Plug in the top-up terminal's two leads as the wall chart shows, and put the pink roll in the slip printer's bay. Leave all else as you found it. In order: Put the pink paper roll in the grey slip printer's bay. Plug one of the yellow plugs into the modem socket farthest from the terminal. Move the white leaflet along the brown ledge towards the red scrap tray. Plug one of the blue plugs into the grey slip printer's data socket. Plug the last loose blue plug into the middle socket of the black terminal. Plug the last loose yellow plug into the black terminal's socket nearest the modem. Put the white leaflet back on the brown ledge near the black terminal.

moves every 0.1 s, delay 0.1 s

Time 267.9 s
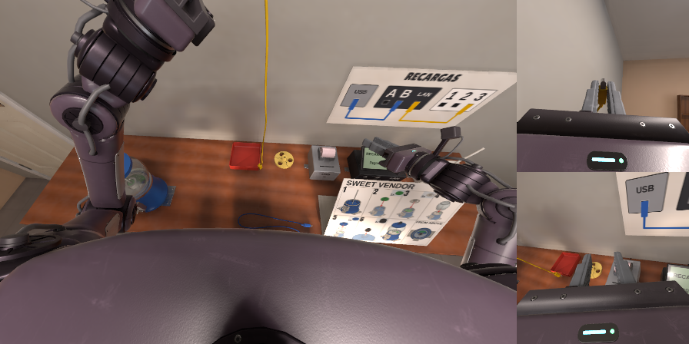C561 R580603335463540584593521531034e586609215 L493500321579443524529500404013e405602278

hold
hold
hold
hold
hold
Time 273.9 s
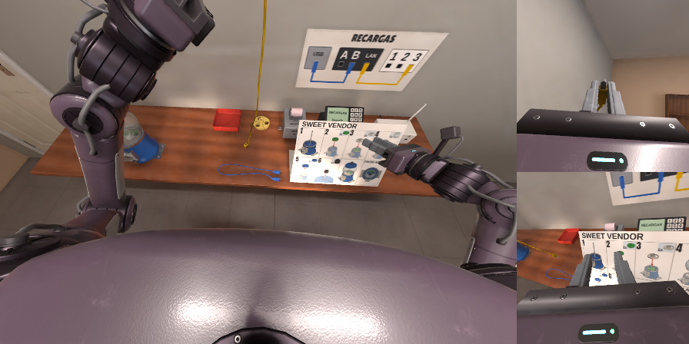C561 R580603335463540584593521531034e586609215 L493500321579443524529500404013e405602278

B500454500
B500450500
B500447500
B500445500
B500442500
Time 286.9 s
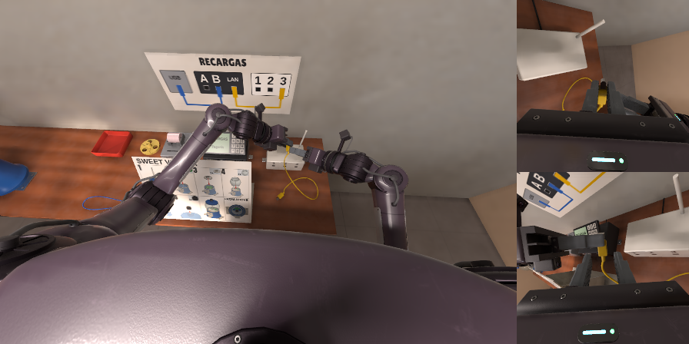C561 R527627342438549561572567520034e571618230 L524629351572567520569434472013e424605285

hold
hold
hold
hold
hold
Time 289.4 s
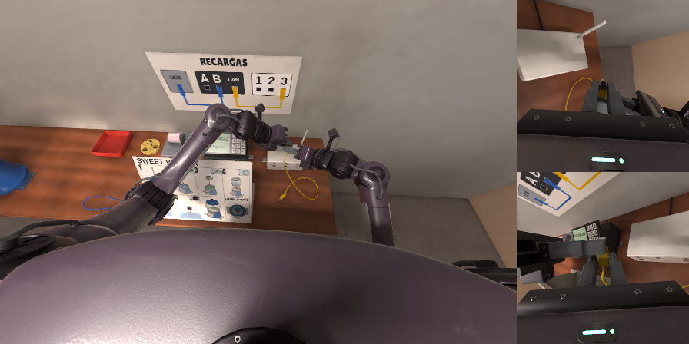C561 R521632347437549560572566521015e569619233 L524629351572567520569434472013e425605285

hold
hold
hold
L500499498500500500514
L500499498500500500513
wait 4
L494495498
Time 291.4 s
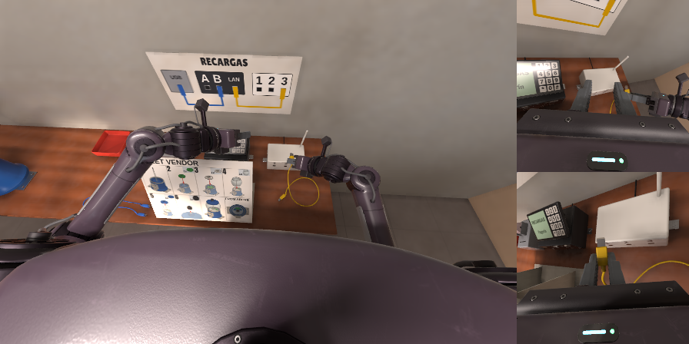C561 R527647344455570556587548510015e573618232 L483610348557556560582460459034e389600255

R525556486486506473500 L463485498516495505500
R522548491489505477500 L476490500510496503500
R515535502493503485500 L490496501505498501500
R509523509497501493500 L498499501
R503514510
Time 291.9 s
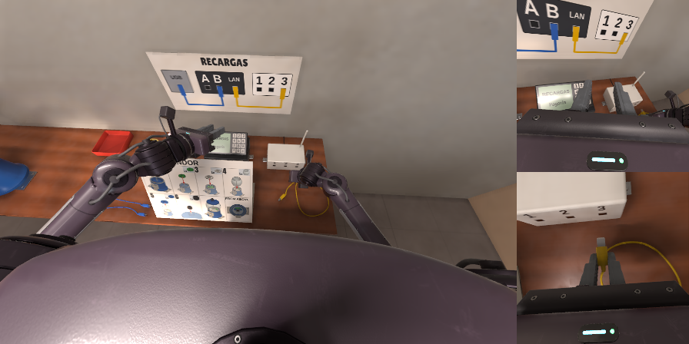C561 R540678339500593538600502495015e580615240 L462602347547540579588480458034e379591237

R501506507
hold
hold
R500499499
hold
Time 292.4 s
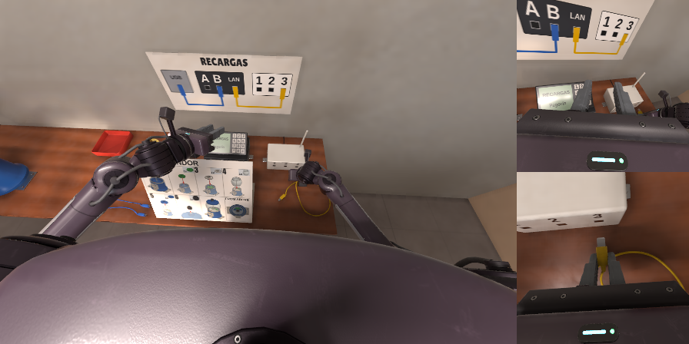C561 R541682342502593537600500495015e580615243 L462602347547540579588479458034e380591236

hold
hold
L501499498
L502499498
hold
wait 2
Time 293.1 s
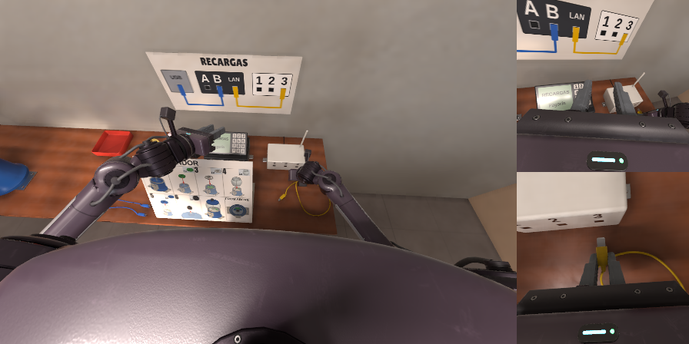C561 R541682343502593537600500495015e580615243 L463602347547540579588479458034e380592236

R500500501
R500500503
R500499504
R501499504
R501500504
R501500504
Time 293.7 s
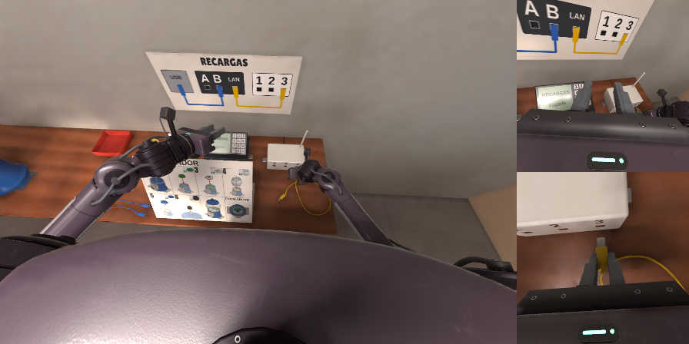C561 R541682344502593537600500495015e579615245 L463602347547540579588479458034e380592236

R501499505
R501499505499500500500
R500500505
R500500504
R500499504
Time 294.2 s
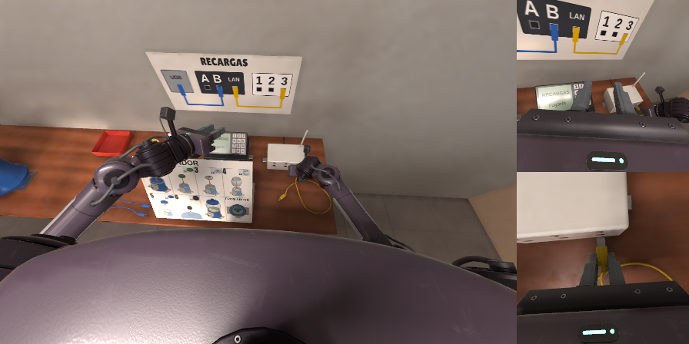C561 R541682348502593536600500495015e577616248 L463602347547540579588479458034e380592236

R501499504
R501499504
R501499505
R500499506 L500500499
R500500507
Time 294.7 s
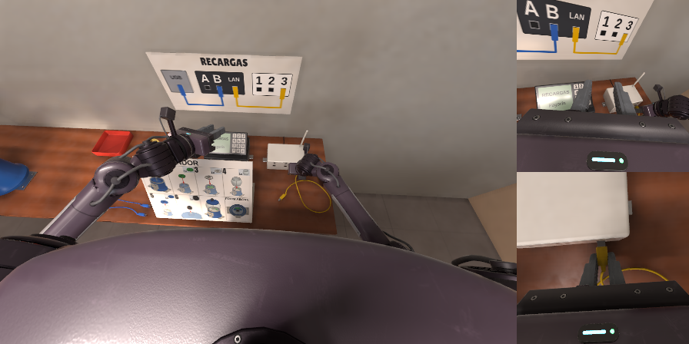C561 R541682350502593536600500495015e576615250 L463602347547540579588479458034e380592236

R501500507501501500500
R501500508
R501499508
hold
hold
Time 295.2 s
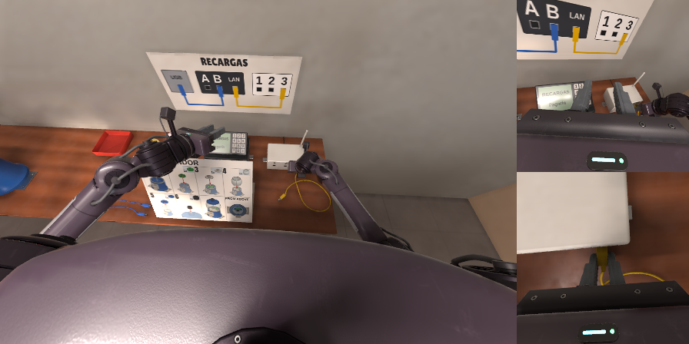C561 R541682353503593536600499494015e575615253 L463603347547540579588479458034e380592237

R500500502
R500500498
hold
R500499498
hold
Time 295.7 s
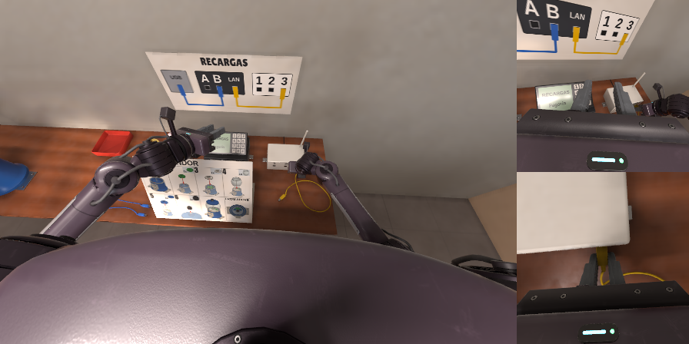C561 R541682352502593537600500494015e575615251 L463603347547540579588479458034e380592236

hold
hold
hold
R500499498500499500515
hold
R500499498500500500500
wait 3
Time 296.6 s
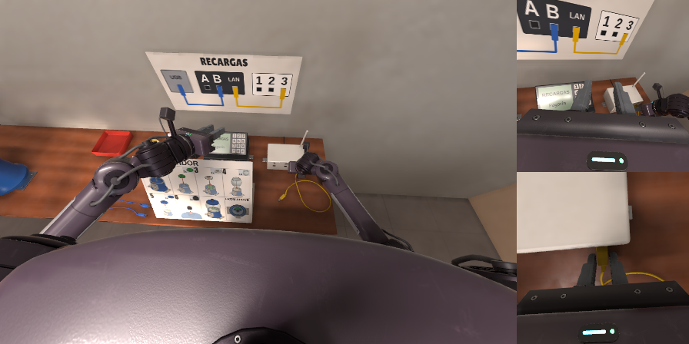C561 R541682351502593537600500494027e575615251 L463603347547540579588479458034e380591235

R501494497 L498497499502502501516
R500483493 L495492498505507501500
R503471489503499501504 L490487496508514503500
R510460486506499502500e510500477 L484484494510520506500
R517452486510498503500 L480487492509524509500
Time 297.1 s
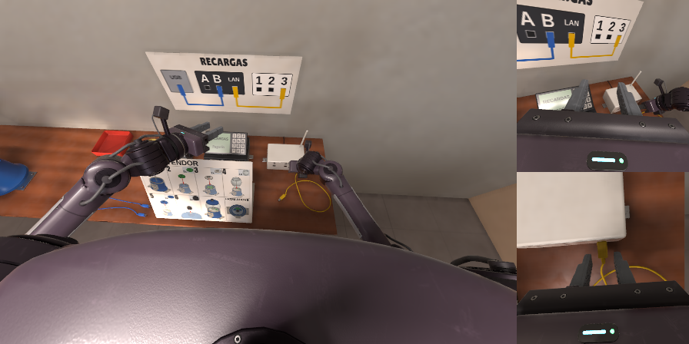C561 R541677349502593537600500495034e576616246 L461600346552536577585483450045e376586233

R523448487514497505500 L477493491505527512500
R527447487515496505500 L476500491499528514500
R528446487516496505500 L475507491493527515500
R525451488515496505500 L477511491490524513500
R521459490512497504500 L481513492488519511500
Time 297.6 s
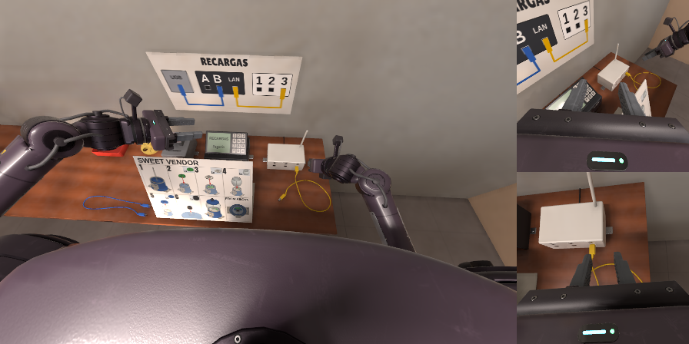C561 R554646342492579560600509502034e584613227 L447598342577548543548502412050e367566241

R519463491511497504500 L482514492488515510500
R520462490511497504500 L482515492487514509500
R522456488513497505500 L482520490482516509500
R525449487515496505500 L482523489479518509500
R527446486516496505500 L484523489478518508500
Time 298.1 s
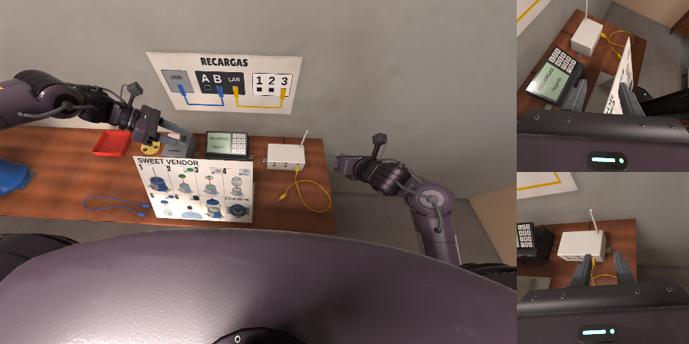C561 R563626337483565574598515510034e589607213 L437606339575566507522486403050e370527264

R527445486516496506500 L486520491480516506500
R527444485516496506500 L488516493484512504500
R526444484516496505500 L492511494489508502500
R524447484516496505500 L496504495494504501500
R522453486514497505500
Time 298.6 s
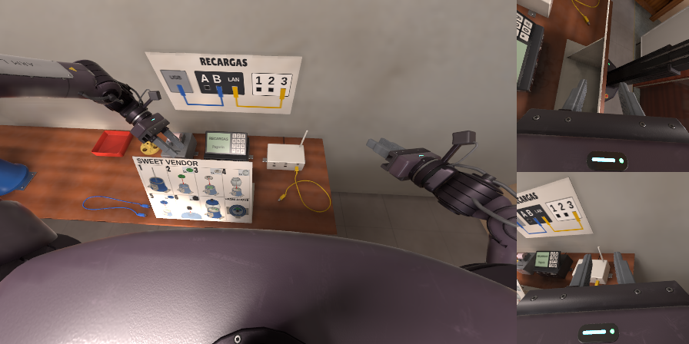C561 R579593328470535589595520524034e587603201 L429617334562567460496451413050e389520290

R518463489511498504500
R513474493508498503500
R507487497 L500500500
R502496499
hold
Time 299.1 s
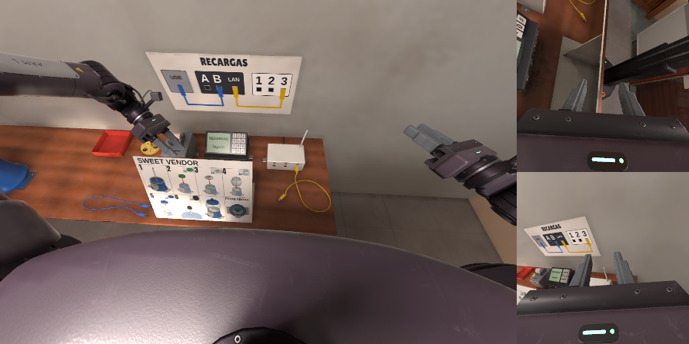C561 R587576323465518592593521532034e587604202 L428618334561567458496450414050e390520292

hold
R500500498501500500500
hold
L500499498
hold
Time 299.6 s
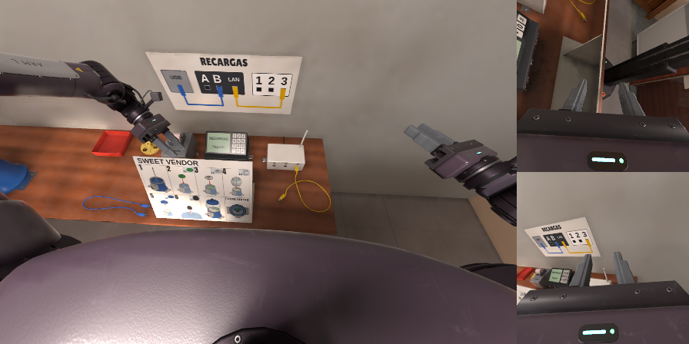C561 R587576323465517592593521532034e586604202 L428618334561567458496450414050e390520292

R500499499
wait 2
L504504496
L510510492500501500500
L515515488
L517518488
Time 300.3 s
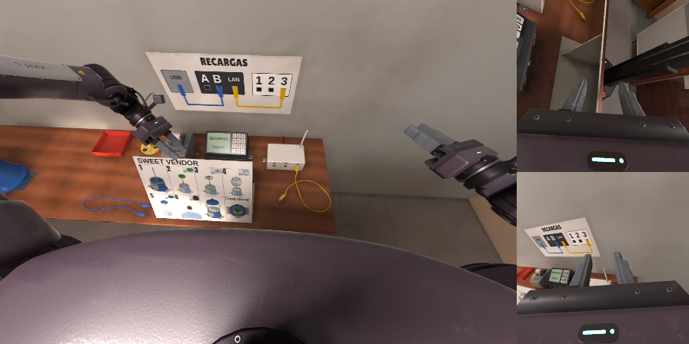C561 R587576323465517592593521532034e586604202 L430619333561567458496450414050e389521292

L515516489
L512512491
L506506494
L502502497
hold
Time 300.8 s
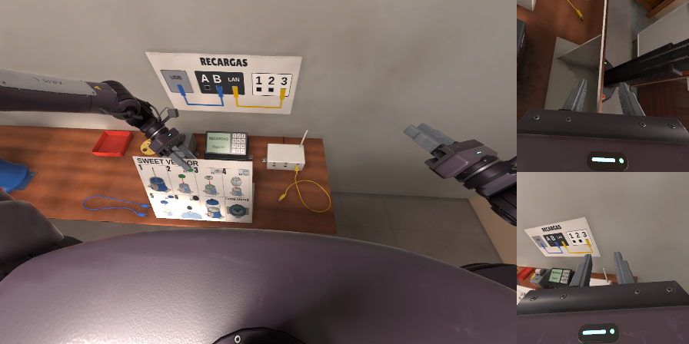C561 R587576323465517592593521532034e586604202 L437628327561567458495450414050e388525293

L500499499501500500460
L500499499501500500460
L499499499500500500460
hold
hold
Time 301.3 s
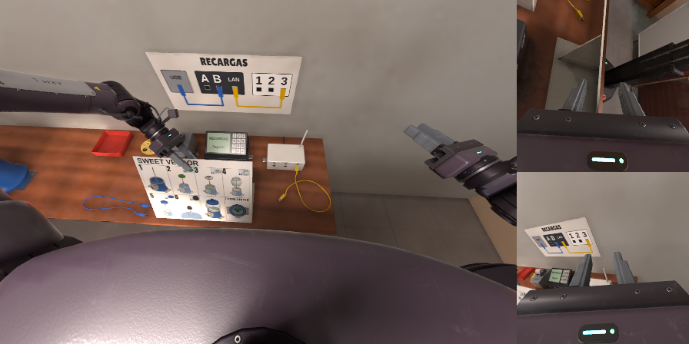C561 R587576323465517592593521532034e586604202 L437628327561567458495450413050e388525292

L500500499500500500460
hold
hold
hold
hold
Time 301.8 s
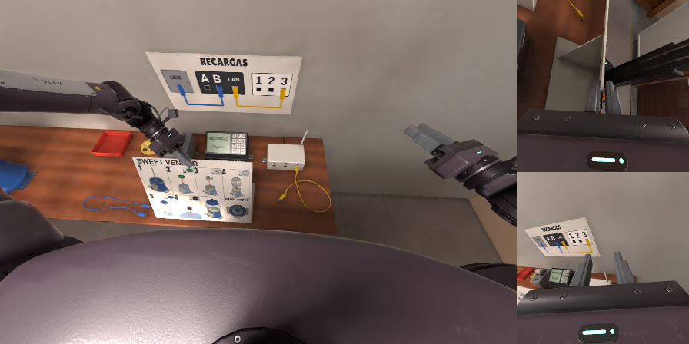C561 R587576323465517592593521532034e586604202 L437628327561567458495450413007e388525292

hold
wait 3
L501498499
hold
L500498499
hold
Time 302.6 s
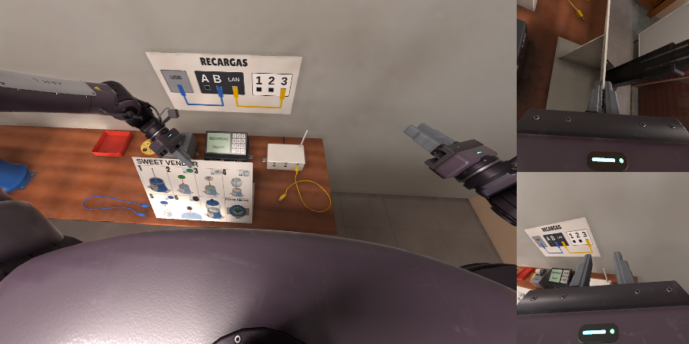C561 R587576323465517592593521532034e586604202 L438628327561568458495451413003e388525292

hold
L500489496
L500479493
L499471491
L499466489
L500469490
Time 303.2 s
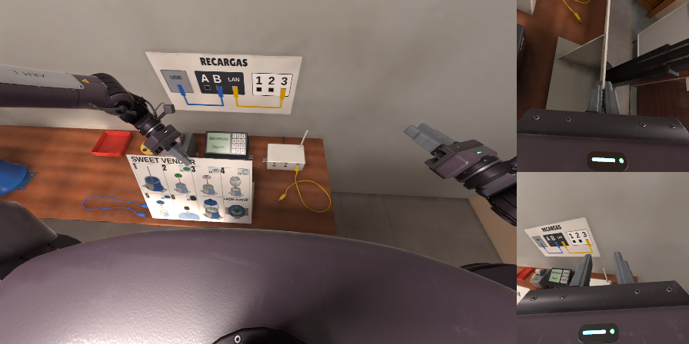C561 R587576323465517592593521532034e586604202 L437620325561568458496451413003e386520288

L500476492
L500487496
hold
hold
hold
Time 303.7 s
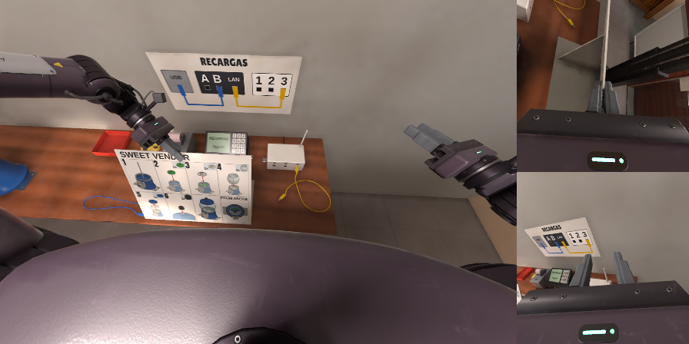C561 R587576323465517592593521532034e586604202 L437610323561568458495451413003e384515283

L500498498
L500498498499500500500
B500501500
B501505500
B502512500
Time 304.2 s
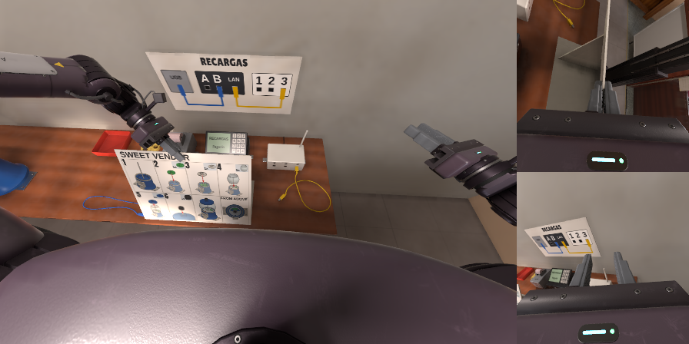C561 R587576323465517592593521532034e586604202 L437610323561567458495450413003e384515283

B502518500
B503523500
B504529500
B505535500
B505539500
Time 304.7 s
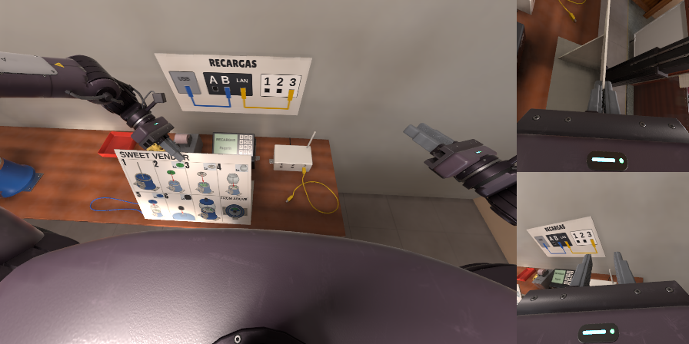C561 R587576323464517592592521532034e584604203 L437610323561567458495450413003e382515283

B506543500
B507548500
B507552500
B507556500
B508558500
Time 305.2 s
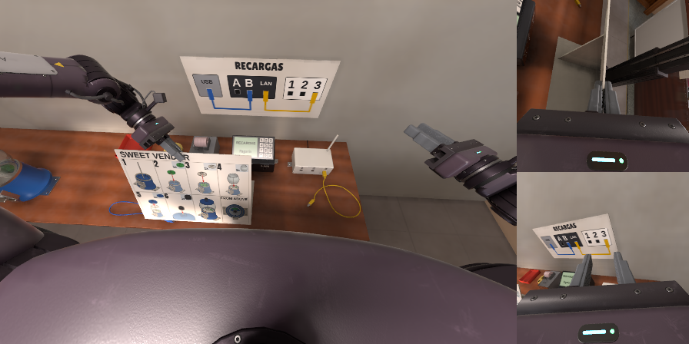C561 R587576323465517592592521532034e585604202 L437610323561567458495450413003e384515283

B509561500
B509563501
B509564500
B509565500
B509565500
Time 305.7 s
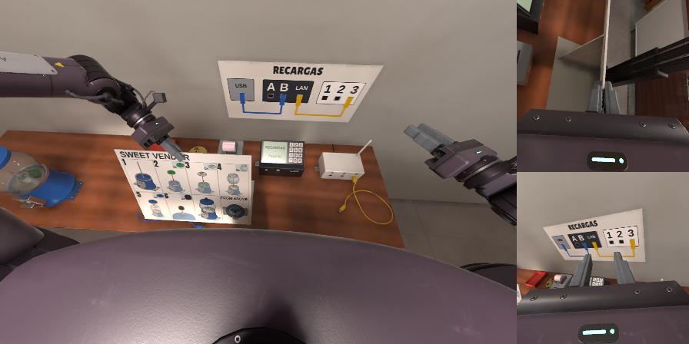C561 R587576323465517592593521532034e586604202 L437610323561567458495450413003e385515283

B509565500
B509565500
B509564500
B508562500
B508559500
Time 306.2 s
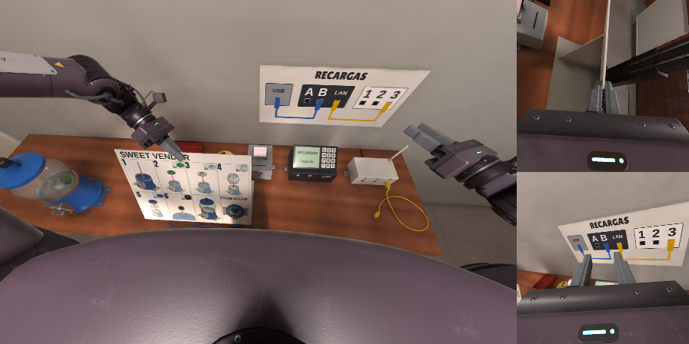C561 R587576323465517592593521532034e586604202 L437610323561567458495450413003e385515283

B508556500
B507553500
B507549500
B506545500
B506541500
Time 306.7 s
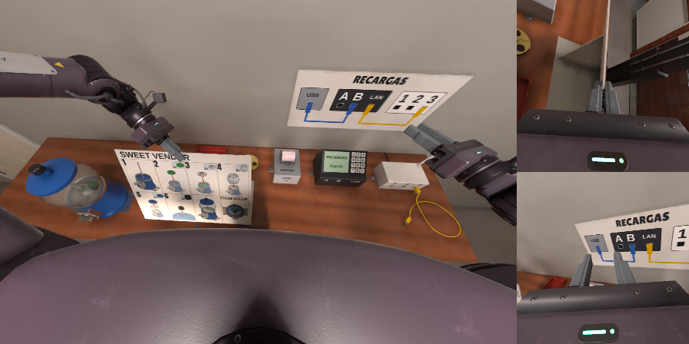C561 R587576323465517592593520532034e584604202 L437610323561567458495450413003e382515283

B505536500
B504530500
B503525500
B503519500
B502513500
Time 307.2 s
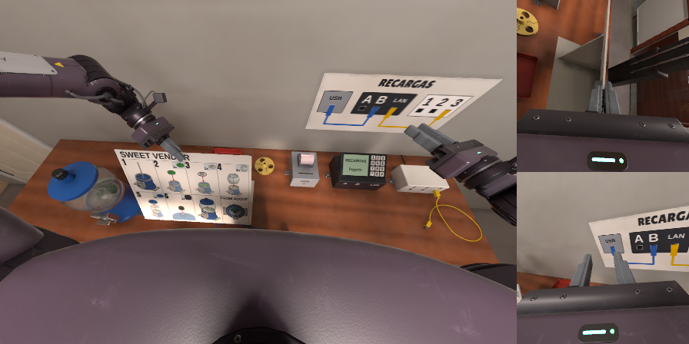C561 R588576323465517592593520532034e587604202 L438610322561567458495450413003e385514282

B501508500
hold
hold
hold
hold
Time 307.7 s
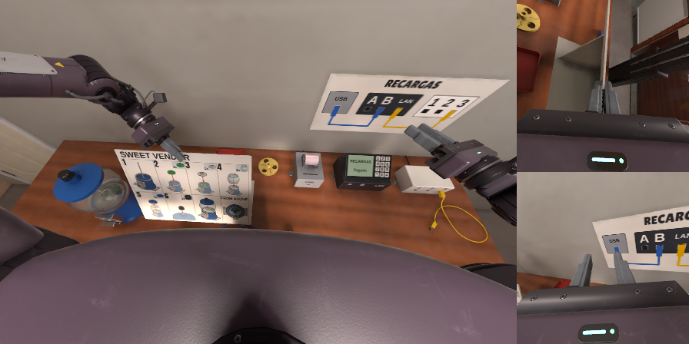C561 R588576323465517592593521532034e586604202 L437610323561567458495450413003e385515282

hold
hold
L498509501
L497518504
L498521505
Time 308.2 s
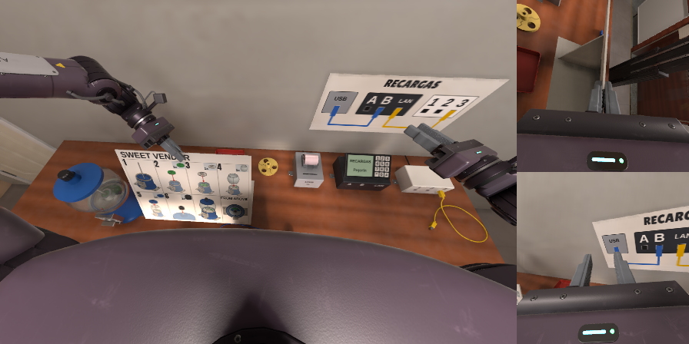C561 R587576323465517592593521532034e586604202 L437612323561567458495450413003e385515284

L500520505
L500520505
L500519504
L500516503
L500512502
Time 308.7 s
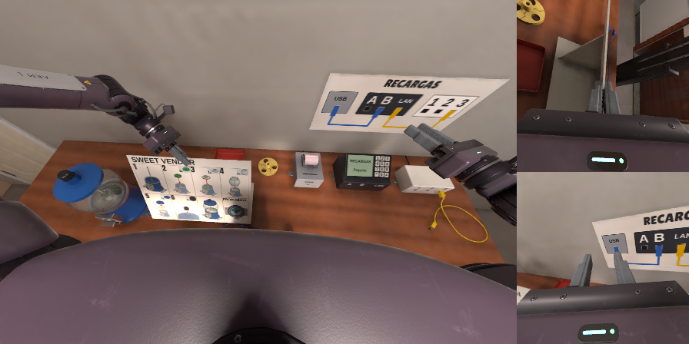C561 R587576323465517592593521532034e586604202 L437624326561567458495450414003e387522290

L500506501
hold
hold
hold
L500499498500500500527
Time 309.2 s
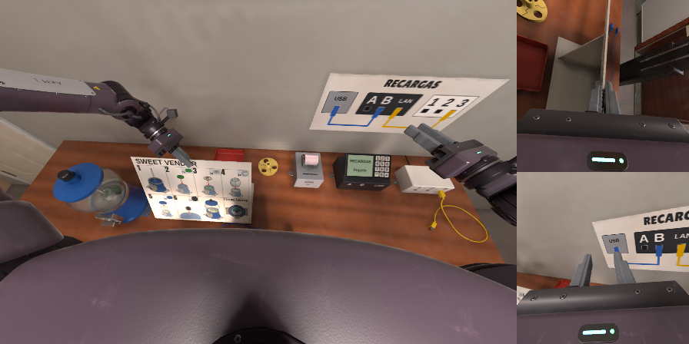C561 R587576323465517592593521532034e586604202 L437628327561567458495450413003e388525292

hold
hold
hold
hold
hold
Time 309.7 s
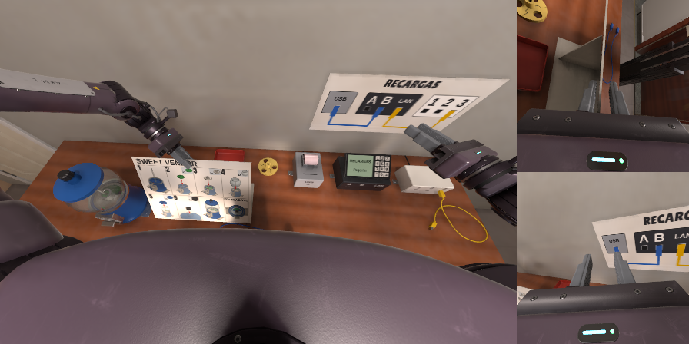C561 R587576323465517592593521532034e586604202 L437628327561567458495450413027e388525292

hold
hold
R496505496499498498494 L496495502
R490515491497495495500 L490488507
R482526484495492492500 L489477511502495499504
R476536478493489488500 L493464513505487498500
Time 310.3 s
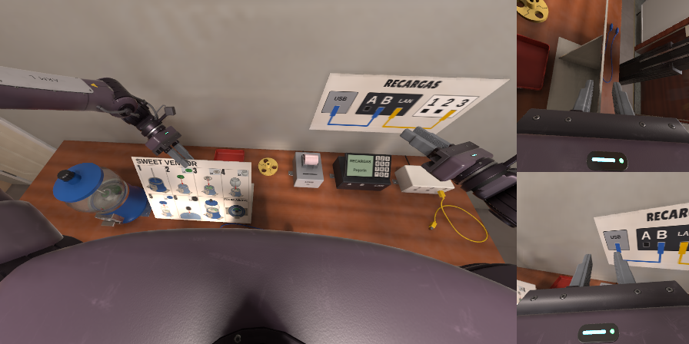C561 R585579322462520590592518535034e586603200 L434625329561567458495450414030e388524292

R471544474492486485500 L498459512508480496500
R467549471491484484500 L505461512511475495500
R467551470490484484500 L509466512511473495500
R469551471489484484500 L510472512511473495500
R471549473490485484500 L511480512510474495500
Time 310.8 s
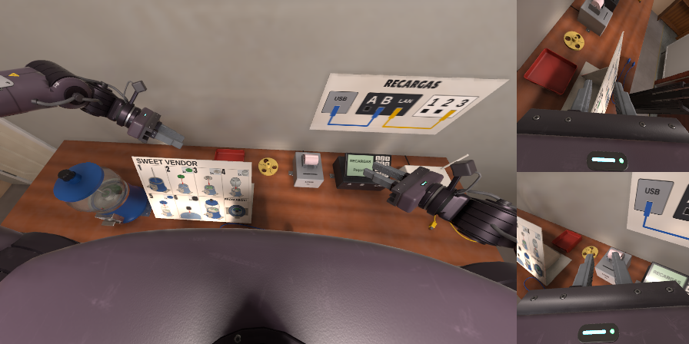C561 R569604308449545573582501557028e585596191 L435606337575566496528464411034e371527266

R474546475491486485500 L512486511510475495500e488576457
R475544474491486486500 L510490510510476495500
R473547472490485485500 L507495510510474495500
R472550470490484483500 L507499510511473495500
R472551469490484483500 L506504510511474495500
